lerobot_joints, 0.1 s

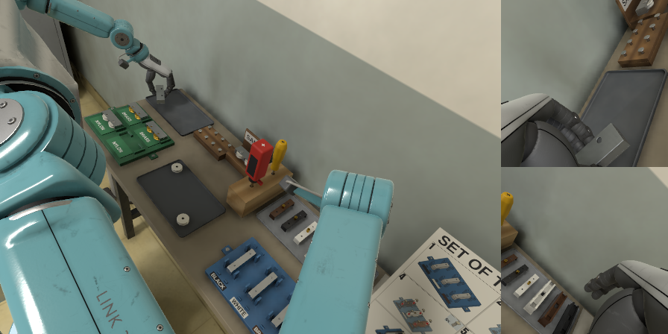R joints 118 101 -113 124 69 -58 29, 405 -441 263, 0 0 -100, 100 0 0, 96, tips 15 -12 123, 21 106 124, 4 106 125. L joints 59 62 -80 87 73 -29 0, 516 342 64, 0 0 -100, -89 46 0, 18, tips 14 -27 124, 23 -60 126, 6 -61 126. Torso joints 337. Base. Camera 42 -502 706, 56 44 -71, 73 -66 17
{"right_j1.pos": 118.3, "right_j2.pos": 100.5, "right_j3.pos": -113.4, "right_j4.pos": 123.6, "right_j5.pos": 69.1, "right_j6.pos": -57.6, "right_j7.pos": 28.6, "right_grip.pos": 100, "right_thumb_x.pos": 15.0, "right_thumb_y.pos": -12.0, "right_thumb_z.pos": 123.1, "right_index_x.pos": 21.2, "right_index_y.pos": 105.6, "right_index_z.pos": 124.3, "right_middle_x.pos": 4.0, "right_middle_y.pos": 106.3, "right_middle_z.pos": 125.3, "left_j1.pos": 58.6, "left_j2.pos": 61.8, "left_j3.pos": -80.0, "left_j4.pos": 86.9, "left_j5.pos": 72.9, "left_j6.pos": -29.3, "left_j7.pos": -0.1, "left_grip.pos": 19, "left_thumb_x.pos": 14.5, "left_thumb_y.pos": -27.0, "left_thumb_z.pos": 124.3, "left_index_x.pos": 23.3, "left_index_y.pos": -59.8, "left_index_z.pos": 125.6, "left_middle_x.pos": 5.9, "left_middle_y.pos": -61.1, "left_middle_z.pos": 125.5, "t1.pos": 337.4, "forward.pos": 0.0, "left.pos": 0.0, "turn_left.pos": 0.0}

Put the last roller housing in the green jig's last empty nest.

{"right_j1.pos": 118.4, "right_j2.pos": 100.5, "right_j3.pos": -113.5, "right_j4.pos": 123.6, "right_j5.pos": 69.1, "right_j6.pos": -57.6, "right_j7.pos": 28.6, "right_grip.pos": 100, "right_thumb_x.pos": 15.0, "right_thumb_y.pos": -12.0, "right_thumb_z.pos": 123.1, "right_index_x.pos": 21.2, "right_index_y.pos": 105.6, "right_index_z.pos": 124.3, "right_middle_x.pos": 4.0, "right_middle_y.pos": 106.3, "right_middle_z.pos": 125.3, "left_j1.pos": 58.6, "left_j2.pos": 62.1, "left_j3.pos": -78.9, "left_j4.pos": 85.9, "left_j5.pos": 96.3, "left_j6.pos": -34.2, "left_j7.pos": -35.9, "left_grip.pos": 4, "left_thumb_x.pos": 17.1, "left_thumb_y.pos": -47.4, "left_thumb_z.pos": 118.6, "left_index_x.pos": 22.6, "left_index_y.pos": -50.7, "left_index_z.pos": 122.4, "left_middle_x.pos": 5.4, "left_middle_y.pos": -50.1, "left_middle_z.pos": 120.5, "t1.pos": 337.4, "forward.pos": 0.0, "left.pos": 0.0, "turn_left.pos": 0.0}
